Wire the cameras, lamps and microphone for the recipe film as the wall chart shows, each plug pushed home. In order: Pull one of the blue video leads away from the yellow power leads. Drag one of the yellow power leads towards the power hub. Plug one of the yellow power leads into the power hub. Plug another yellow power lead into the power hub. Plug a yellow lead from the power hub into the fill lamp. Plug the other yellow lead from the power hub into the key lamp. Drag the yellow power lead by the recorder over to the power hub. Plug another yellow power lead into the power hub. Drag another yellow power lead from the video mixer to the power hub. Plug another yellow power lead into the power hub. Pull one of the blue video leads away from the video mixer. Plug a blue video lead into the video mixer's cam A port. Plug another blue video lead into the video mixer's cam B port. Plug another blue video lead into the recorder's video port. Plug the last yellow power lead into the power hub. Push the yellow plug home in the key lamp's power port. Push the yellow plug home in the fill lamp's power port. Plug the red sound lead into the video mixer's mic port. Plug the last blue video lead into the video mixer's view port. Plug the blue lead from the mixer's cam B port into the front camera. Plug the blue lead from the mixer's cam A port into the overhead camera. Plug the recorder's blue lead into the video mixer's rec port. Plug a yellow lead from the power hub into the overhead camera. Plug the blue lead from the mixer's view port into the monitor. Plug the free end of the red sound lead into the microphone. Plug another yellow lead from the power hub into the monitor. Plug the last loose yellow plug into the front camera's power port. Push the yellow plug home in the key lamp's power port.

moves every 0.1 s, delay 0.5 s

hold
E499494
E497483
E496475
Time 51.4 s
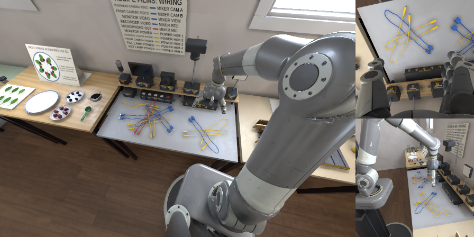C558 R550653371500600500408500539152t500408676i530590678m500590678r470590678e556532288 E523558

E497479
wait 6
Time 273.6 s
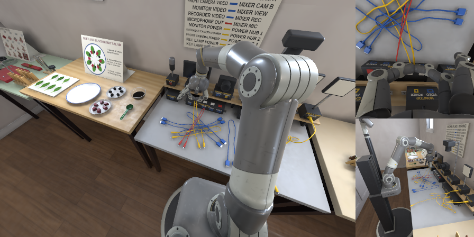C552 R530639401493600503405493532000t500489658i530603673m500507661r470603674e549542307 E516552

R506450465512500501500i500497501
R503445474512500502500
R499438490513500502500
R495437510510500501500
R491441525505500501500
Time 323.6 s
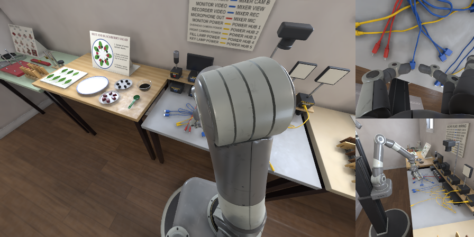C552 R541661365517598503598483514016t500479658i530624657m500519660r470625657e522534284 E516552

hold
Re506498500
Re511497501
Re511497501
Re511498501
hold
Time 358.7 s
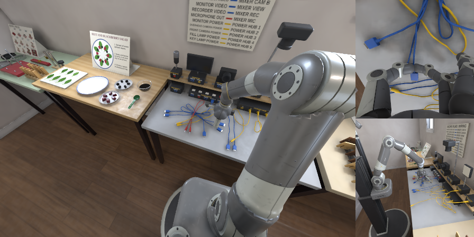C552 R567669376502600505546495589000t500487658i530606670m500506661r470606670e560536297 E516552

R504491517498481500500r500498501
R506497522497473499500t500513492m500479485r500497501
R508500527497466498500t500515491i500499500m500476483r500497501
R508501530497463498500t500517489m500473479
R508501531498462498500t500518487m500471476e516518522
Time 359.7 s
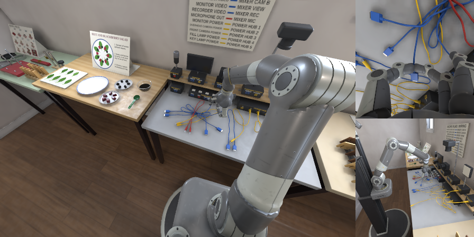C552 R571660391503600500481500598000t500488658i530594676m500506661r470595676e565541304 E516552

R505507518501477498500
R503518511501486498500
R501526505501493499500
R500524502
R500517500
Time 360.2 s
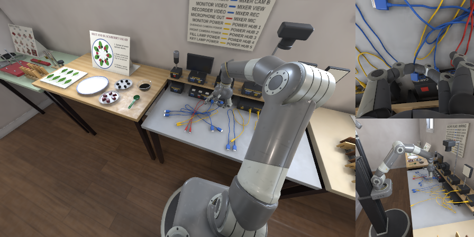C552 R575660407508600502421505561000t500488658i530594676m500506661r470595676e571551314 E516552

R500508499500500500500t500520485i500499500m500468473r500499501
R500502500t500517488i500496502m500472478r500496502
Rt500515490m500475482
Rt500517489i500498501m500473479r500498501
Rt500519487i500499500m500470476r500501499
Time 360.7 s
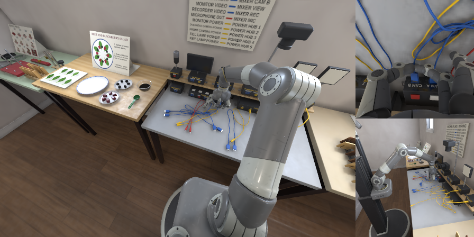C552 R576671412509599505411506545000t500488658i530594676m500506661r470595676e574557321 E516552

Rt500522484m500466471r500502499
R501501500i500500501r500502499
R502500502499499499500i500500501
R504500503498497499500t500520486m500468474
R504501505498497499500t500521484i500499500m500466471
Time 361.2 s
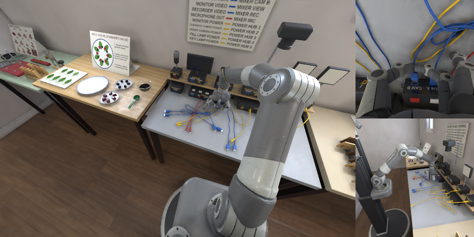C552 R576672412509600505411506545000t500488658i530594676m500506662r470592678e574558321 E516552

R504501504498498499500i500499500
R504501504
R504502504499499499500i500498501
R503504505
R502505504
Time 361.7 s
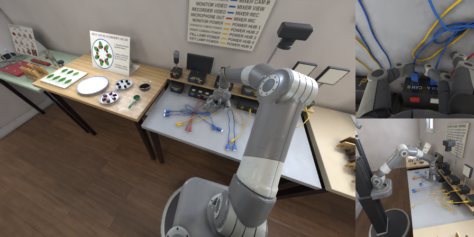C552 R577672413509600503409507542000t500489658i530596676m500506662r470593677e575559322 E516552

R502505504
R502505504r500501500
R502505504500501498500
R502504505500500498500
R502503506500499497500
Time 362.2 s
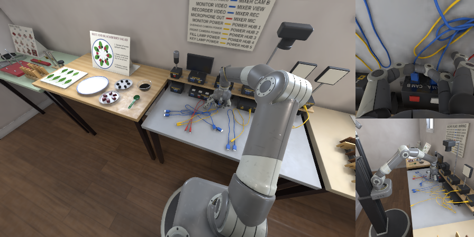C552 R579672415508600502408507539000t500489658i530598675m500506662r470594677e575562325 E516552

R502503507500498497500
R501503508500497497500t500522484
R501503508500497497500t500521484
R501503508500497497500t500519486i500497501m500469475r500502499
R502503509t500517488i500499500m500472478r500503498
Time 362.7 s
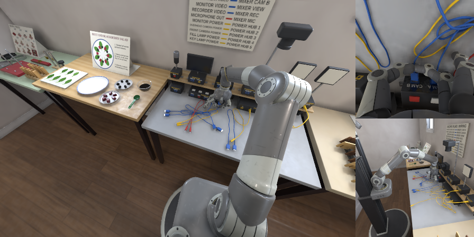C552 R579673416506600502408505538000t500489658i530598675m500506662r470594677e576563325 E516552

R502503509t500515489i500501499m500475481r500505497
R502503507t500513491i500503499m500478484r500506497
R503503508t500511493i500506497m500481487r500508496
R504503509t500509494i500508496m500484490r500509496
R504502509t500507496i500509495m500488493r500509495
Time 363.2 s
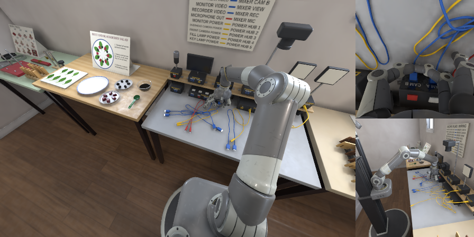C552 R579672418507600503406506533000t500488659i530598675m500506662r470594677e576564326 E516552

R504502510t500504497i500510495m500491495r500508495
R505501511i500509494r500508495
Ri500507495m500491495r500507495
hold
Rt500507496i500503498m500490494r500503498
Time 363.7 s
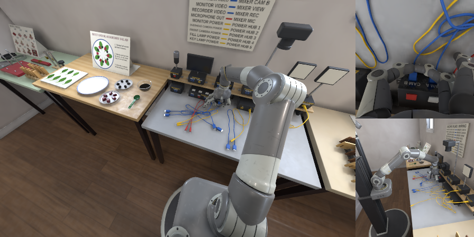C552 R579673419507600502406506532000t500488659i530603672m500507662r470605671e576565327 E516552

hold
Rt500508496m500489494
R504501507i500499501m500488493r500499501
R503501505t500509495m500487492
R502500502
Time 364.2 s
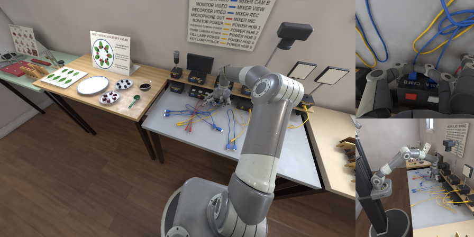C552 R579673419509600502406508533000t500486659i530614665m500507662r470614665e575566328 E516552

R501500500t500510495i500498501m500485492r500500499
R501501498
R500501498t500511494i500498501m500484490r500499500
R500500498m500483489r500497502
Rt500511493i500498501m500482489
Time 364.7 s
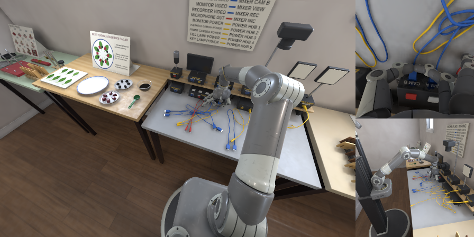C552 R579673419509600502406508533000t500486659i530615665m500507661r470616665e575565327 E516552

hold
Rt500512492i500498502m500481487r500497502
hold
R500501501t500513492i500498502m500480487r500497502
R501501503t500513491m500479486
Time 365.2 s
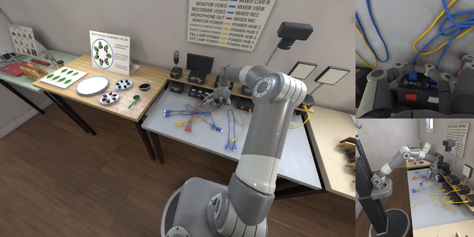C552 R579673418509600503406508533000t500487660i530612666m500507662r470613665e575564326 E516552

R502500505
R502500506t500514491i500498501m500478485r500498501
R502500503t500515490m500477484r500498501
R501500501r500498501
Rt500510492i500502499m500484488r500504498
R501500501t500501496i500506496m500498495r500511493
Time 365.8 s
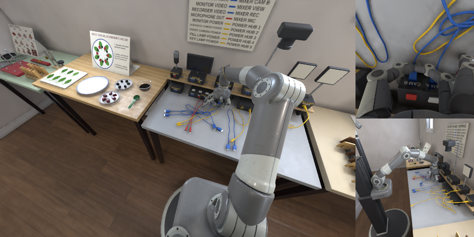C552 R579673419509600502406508533000t500487659i530611668m500507662r470609668e575565327 E516552

Rt500495499m500508498r500516488
Rt500494499i500507495m500510499r500513490
R500499501t500493500i500511491m500511500
Rt500494500i500508493m500505500
Rm500501500
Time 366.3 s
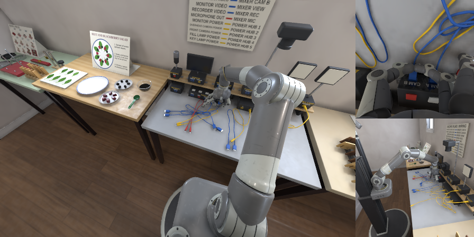C552 R579673419509600502406507533000t500487659i530611668m500507662r470608669e575565327 E516552

R500499500t500499500
R499495498t500501500
R498490495
R495485489t500502500
R493483482
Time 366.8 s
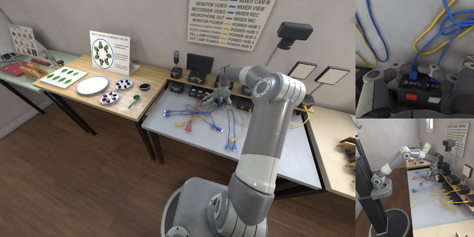C552 R579673419509600502406508533013t500481658i530623659m500517660r470625657e575565327 E516552

R492487479
R492494479
R493499484
R496500490
Re503499498
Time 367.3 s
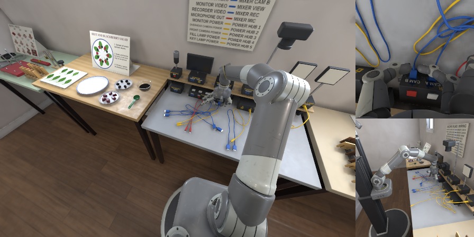C552 R578668415509600503406508533013t500481658i530624657m500517660r470625657e574558321 E516552

R500500499
hold
hold
R501500505500500503500
R504500510500499507500
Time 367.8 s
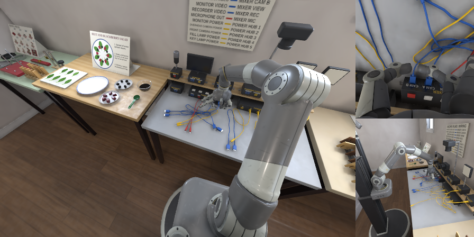C552 R574666407509600503406508533012t500481657i530624657m500517660r470625657e573553317 E516552

R508501516501499512500
R509501519502499514500
R508502517501498513500
R506505513501499509500
R503508508501500505500
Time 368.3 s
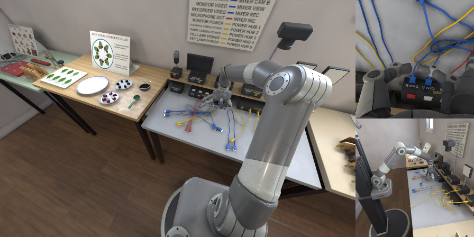C552 R575666407508600503406506533012t500481657i530624657m500517660r470625657e575554317 E516552

R502510504
R502511503
R501512503
R501509502
R501504501
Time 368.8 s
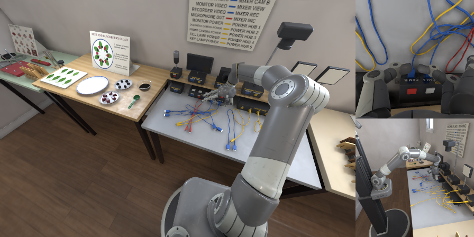C552 R578667416486599504406486530012t500481657i530624657m500517660r470625657e585564321 E516552

hold
R500501500
hold
hold
R501502501
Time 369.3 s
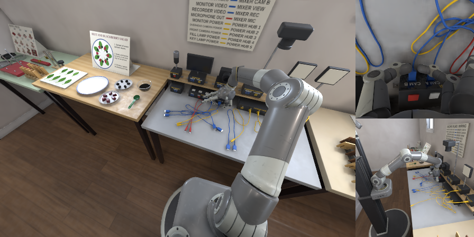C552 R578673418485599504406484530012t500481657i530624657m500517660r470625657e587568323 E516552

R502503501t500503500m500496500
R501503501t500504500m500495500
hold
Rt500504500m500495500
Rt500498500m500495500
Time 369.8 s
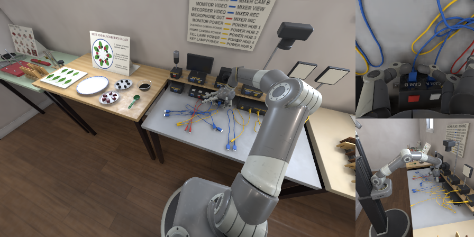C552 R579673418485599504406484530012t500481657i530624657m500517660r470625657e587568323 E516552

Rt500502499m500495498
Rt500508495i500494505m500486491r500497503
Rt500515491i500493506m500479485r500493506
Ri500493506r500492507
Rt500510495i500492506m500485491r500492506
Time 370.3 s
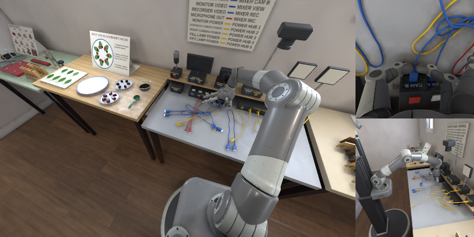C552 R579674418485599504406484530003t500485658i530624657m500512660r470625657e587569324 E516552

Rt500509496i500492506m500487493r500492506
Rt500506497i500492506m500490495r500493505
Rt500504498i500492505m500493497r500495504
Rt500503499i500497502m500496498r500499501
Ri500503498r500503497
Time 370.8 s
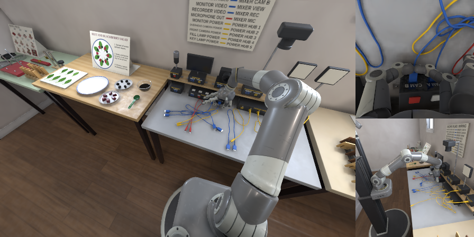C552 R579674418485599504406484530000t500487656i530618663m500508658r470618663e587569324 E516552

R501499503i500507495r500508494
R502498505m500494497
R503497507i500505497m500495498
R504497508i500503497r500505496
R505498510
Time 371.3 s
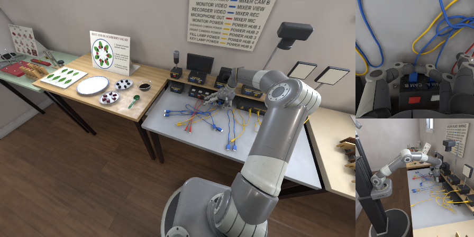C552 R579674418485599505406484530000t500486657i530608670m500509660r470611668e587569324 E516552

R506498511i500503497
R506498512
Rt500504498m500494497
hold
Rt500505497i500505496m500492496
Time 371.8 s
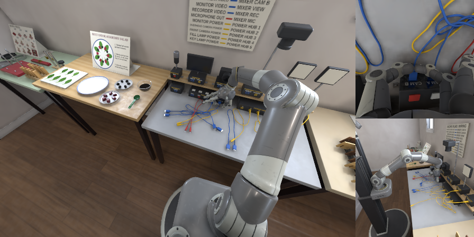C552 R579673420484599504406484531000t500486658i530616664m500509660r470619662e587569325 E516552

R505499511
R505499509t500506497i500504497m500491495r500499501
R504499507
R503499504
R501499501t500504498i500501499m500494497
R500499499i500501499m500495498
R500499498r500501499
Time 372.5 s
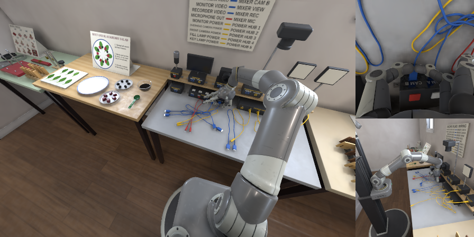C552 R579673420484599504407484532000t500486658i530616665m500509660r470620661e587570326 E516552

hold
hold
Ri500499500
Ri500499501
Ri500497502r500502498
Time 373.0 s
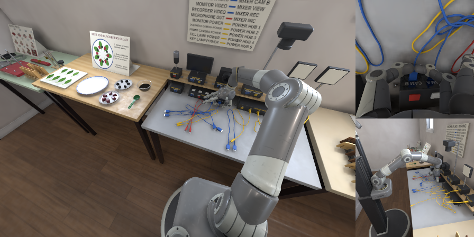C552 R579673419485599505406484531000t500486658i530618663m500509660r470619662e587568324 E516552

Ri500497502
R499500499i500499501r500502498
Ri500499501
hold
R500501499i500501499
